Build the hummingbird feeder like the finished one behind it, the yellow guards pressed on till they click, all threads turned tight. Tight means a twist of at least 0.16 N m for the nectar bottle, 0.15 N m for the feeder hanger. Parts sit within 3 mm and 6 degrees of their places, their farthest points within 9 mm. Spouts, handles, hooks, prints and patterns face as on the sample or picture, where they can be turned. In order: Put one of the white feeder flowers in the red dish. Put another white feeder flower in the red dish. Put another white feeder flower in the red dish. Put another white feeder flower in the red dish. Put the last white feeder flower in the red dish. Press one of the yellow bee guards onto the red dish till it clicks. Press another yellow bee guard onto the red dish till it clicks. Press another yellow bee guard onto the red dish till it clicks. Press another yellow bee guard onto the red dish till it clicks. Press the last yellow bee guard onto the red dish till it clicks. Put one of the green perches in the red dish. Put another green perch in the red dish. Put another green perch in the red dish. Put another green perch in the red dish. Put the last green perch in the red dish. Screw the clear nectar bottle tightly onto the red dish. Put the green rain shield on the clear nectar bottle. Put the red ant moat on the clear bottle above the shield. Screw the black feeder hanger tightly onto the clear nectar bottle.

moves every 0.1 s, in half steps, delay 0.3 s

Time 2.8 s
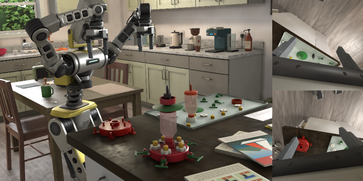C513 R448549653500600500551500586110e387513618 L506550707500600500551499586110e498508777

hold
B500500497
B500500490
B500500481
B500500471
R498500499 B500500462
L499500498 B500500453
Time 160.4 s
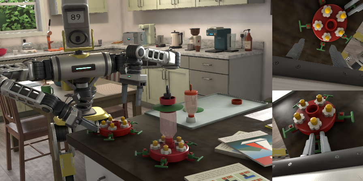C513 R449616580581558512515500401015e339555583 L490590589488599491420496559068e537554653

L599466526507448498500e517490541
L599466526507448496500
L598468528507448496500e508478534
L598472528507448498500e507474533
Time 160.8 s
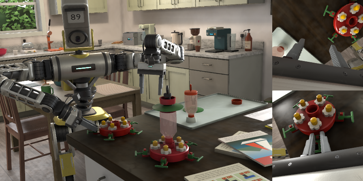C513 R449616580581558512515500401015e339555583 L512582595493599492403495523068e542551664

L600474528507448498500e503470530
L596482527507452496500e501476523
L587490524507456496500
L562504517505466497500
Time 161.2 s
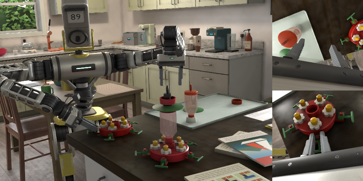C513 R449616580581558512515500401015e339555583 L534575601497600496402496482068e543546671

L536516511502478499500
L515512505502490499500
L504504501
hold
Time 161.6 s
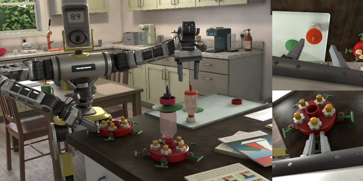C513 R449616580581558512515500401015e339555583 L550574606499600500411499454068e544545674

hold
hold
L498512501498498499500
L496524501
L498530501
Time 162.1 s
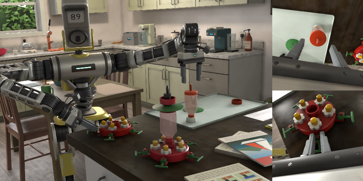C513 R449616580581558512515500401015e339555583 L552575606500600500412500452068e544545674

L498532501
L500534500
L500532500
L500530500
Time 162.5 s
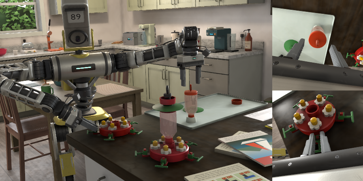C513 R449616580581558512515500401015e339555583 L551580606500600500413500451068e545548676

L500526500
L500516500
hold
hold
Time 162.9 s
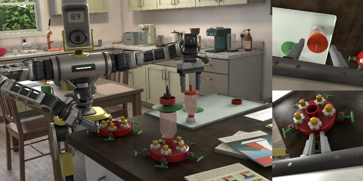C513 R449616580581558512515500401015e339555583 L551587606500600500413500451068e546550677

L500500500500500500476
hold
hold
hold
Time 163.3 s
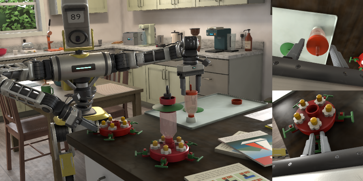C513 R449616580581558512515500401015e339555583 L551589606500600500413500451060e546551677

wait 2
L500484500
L498468499
L492454498500494500500
L483450495500488500500
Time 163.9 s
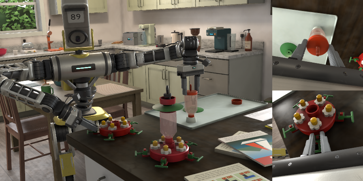C513 R449616580581558512515500401015e339555583 L551588606500600500413500451055e546550677

L460456488500478500500
L436466483500470500500
L425474479500466500500e488478478
L421480478500466500500e486470479
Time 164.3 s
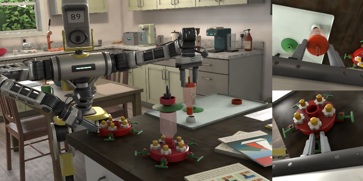C513 R449616580581558512515500401015e339555583 L546578605500600500418500443055e544546674

L419486477499466502500e482464476
L419488477499464502500
L419490477500464500500
L419490477500464500500
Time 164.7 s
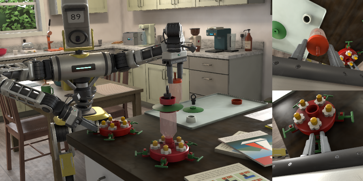C513 R449616580581558512515500401015e339555583 L529573600501600499435500424055e541540669

L419492477499464502500
L417492477499466502500
L419494477500466500500
L419494477500464500500
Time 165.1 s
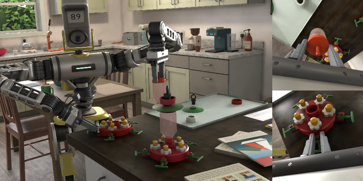C513 R449616580581558512515500401015e339555583 L511571595501600499458500409055e536536661

L419496477499464502500
L419498477499464502500
L419500477500464500500
L419504477500466500500
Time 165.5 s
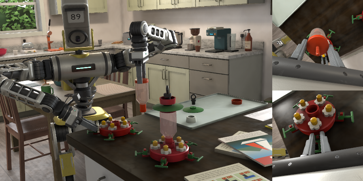C513 R449616580581558512515500401015e339555583 L493570590501600499484499401055e529532651

L421510478500466500500e452482465
L427514480500468500500
L448520484499474502500
L471524491499482502500
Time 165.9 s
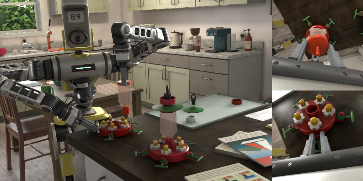C513 R449616580581558512515500401015e339555583 L475571585501600500510500401055e518528642

L489514496
L496504499498498499500
L500500500
L502500501500500500500
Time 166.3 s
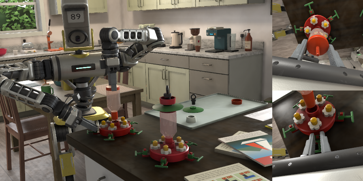C513 R449616580581558512515500401015e339555583 L467575583500600500524499403055e514528638

hold
L501506502
L501512502
L501516502
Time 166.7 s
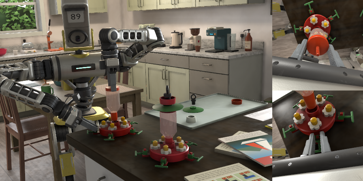C513 R449616580581558512515500401015e339555583 L467575583501600499524499403055e514528638

L502516501
L502510501
L500504500
hold
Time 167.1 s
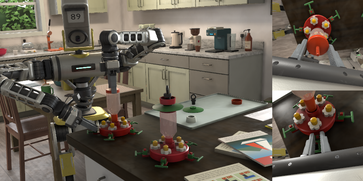C513 R449616580581558512515500401015e339555583 L468578584501600499524499403055e515530638

hold
L500500500
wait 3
L500500500500500500506
hold
L500500500500502500500
L500502500500534500500
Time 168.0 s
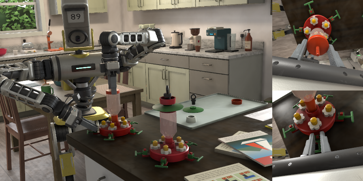C513 R449616580581557512515500401015e339555583 L468578583501600499524499403055e515530638

L501504502500576500500
L501504502500600500500
L501504502501604498500
L500504500501604498500
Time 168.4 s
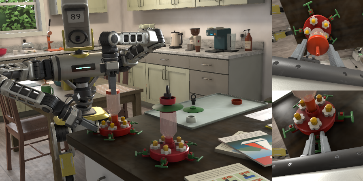C513 R449616580581558512515500401015e339555583 L468578583501600499506499400055e515531638

L500504500501604498500
L502504501501606498500
L501502502501606498500
L501502502501604498500
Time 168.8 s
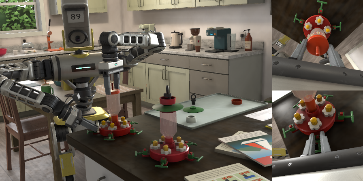C513 R449616580581558512515500401015e339555583 L468578583501600499434500425055e516535636

L502502501501604498500
L502502501501604498500
L500502500501604496500
L500502500501604496500
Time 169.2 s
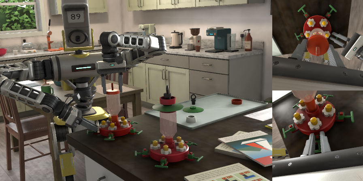C513 R449616580581557512515500401015e339555583 L468578584500600498400500494055e517539635

L502502501501604498500e501506498
L502502501499604498500e501490504
L500502500499604498500e499488504
L501502498499604498500
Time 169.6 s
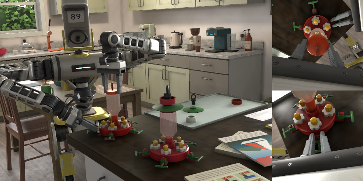C513 R449616580581557512515500401015e339555583 L468579584500600499425500566055e517541634

L501502498499604498500
L501502498499604498500e500502500
L500502500499604498500e501488504
L500502500498604499500
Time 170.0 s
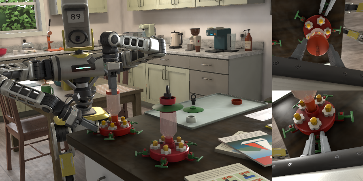C513 R449616580581557512515500401015e339555583 L468579584500600500494500600055e517541634

L500502500498604499500
L501502498500604500500
L500502500500604500500e501492504
L500500500500604500500
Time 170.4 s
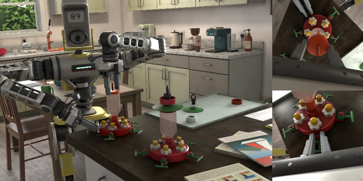C513 R449616580581557512515500401015e339555583 L468579584501600499567500574055e517541634

L500500500500604500500
L500500500500604500500e502508499
L500500500501600498500
L500500500501568498500
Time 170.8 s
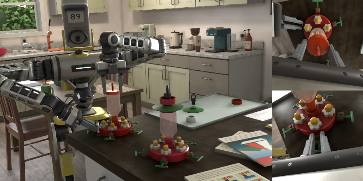C513 R449616580581557512515500401015e339556583 L468579584501600499600499505055e517541634

L500500500500528500500
hold
hold
L500500500500500500514
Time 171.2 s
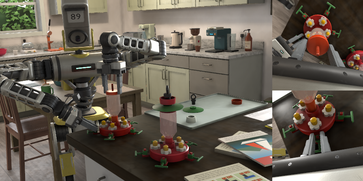C513 R449616580581557512515500401015e339555583 L468579584500600499585499448055e517542634

hold
hold
hold
L500500500500482500500
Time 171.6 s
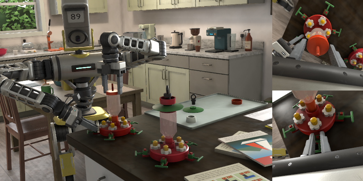C513 R449616580581558512515500401015e339555583 L468579584500600499585499447069e517542634

L500500500500440500500
L500500500500404500500
L500500500500392500500
L500500500499390502500e500484506
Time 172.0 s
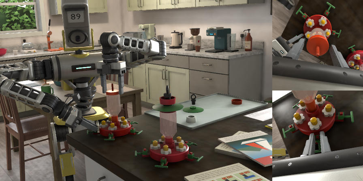C513 R449616580581558512515500401015e339555583 L468579584500600499594499466069e517542634

L500500500499390502500
L500500500499390502500
L500500500499390502500
L500500500500390500500
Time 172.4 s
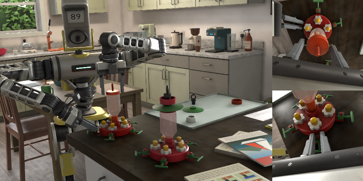C513 R449616580581558512515500401015e339555583 L468579584501600499589500546069e517539635

L500500500500390500500e498480508
L500500500499392502500
L500500500499392502500
L500500500499390502500
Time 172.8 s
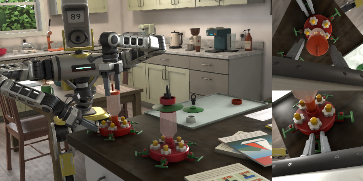C513 R449616580581558512515500401015e339555583 L468579584501600499526500597069e516536636

L500500500499390502500
L500500500499390502500e495478509
L500500500500390500500
L500498500500390500500
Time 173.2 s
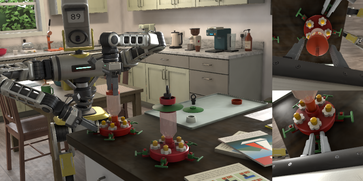C513 R449616580581558512515500401015e339555583 L468579584500600499446501584069e516532637

L500500500499390502500
L500500500499390502500
L500500500499392502500e491476508
L500500500500392500500
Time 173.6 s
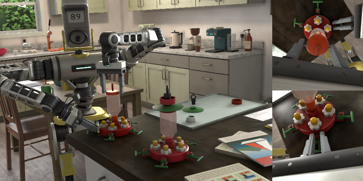C513 R449616580581558512515500401015e339555583 L468579584501600499401501517069e514528639

L500500500500390500500
L500500500499390502500
L500500500499390502500
L500500500499390502500e483474509
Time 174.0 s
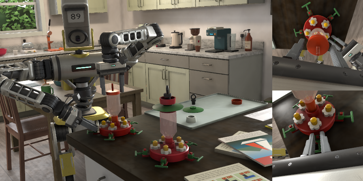C513 R449616580581558512515500401015e339555583 L468579584501600499421500439069e512523641

L500500500499390502500
L500500500500408500500
L500500500502452501500
L500500500500486500500
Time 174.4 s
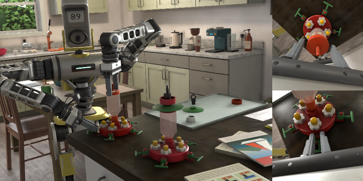C513 R449616580581558512515500401015e339555583 L468579584500600499493499400069e509518643

L500500500
hold
hold
L500500500500500500483
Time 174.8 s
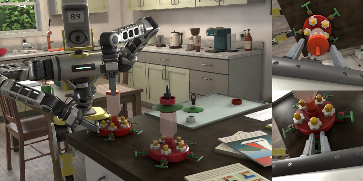C513 R449616580581558512515500401015e339555583 L468579584501600499515499401069e508516644

hold
hold
hold
L500500500500504500500
L500500500500536500496
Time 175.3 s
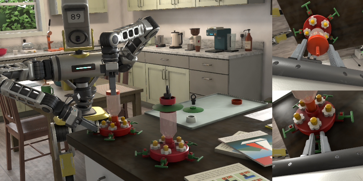C513 R449616580581558512515500401015e339555583 L468579584501600499515499401055e508516644

L500502500500576500500
L500502500500598500500
L500502500501602498500
L499500502501602498500
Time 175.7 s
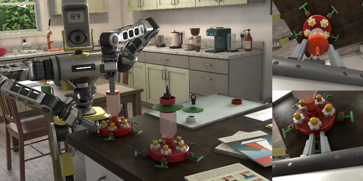C513 R449616580581558512515500401015e339555583 L468579584501600499486499401055e510519643

L499500502501604498500e509518492
L500502500502604499500
L502502501501602498500
L502502501501602498500
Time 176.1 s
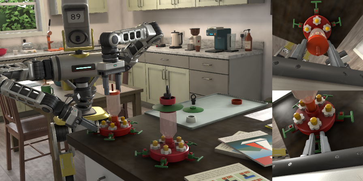C513 R449616580581558513515500401015e339555583 L468579584501600499421500439055e513523641

L502502501501604498500
L500500500501604496500e502514492
L500500500501602496500
L500502500499602498500
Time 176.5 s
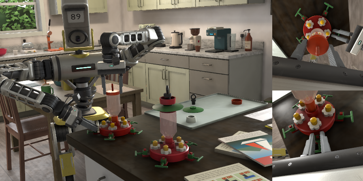C513 R449616580581558512515500401015e339555583 L468579584500600499401500513055e515529639

L500502500499604498500
L502502501501604498500
L501502498501604498500e501510496
L501502498499602498500
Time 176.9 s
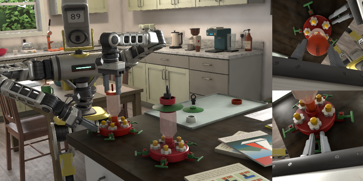C513 R449616580581558512515500401015e339555583 L468579584500600499439501579055e516532638

L500502500498602499500
L500502500498604499500
L500502500498604499500
L500502500498602499500
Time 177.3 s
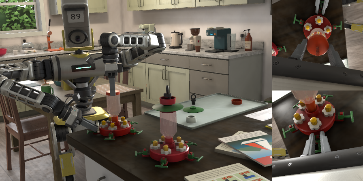C513 R449616580581557512515500401015e339555583 L468579584500600500512500599055e516535636

L501502498500602500500
L501502498500604500500e502508499
L500500500500604500500
L500500500500604500500
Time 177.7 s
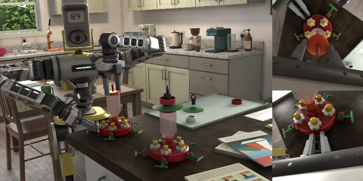C513 R449616580581557512515500401015e339555583 L468580584501600500578500562055e517539635

L500500500500604500500
L500500500500602500500
L500500500500600500500
L500500500501568498500
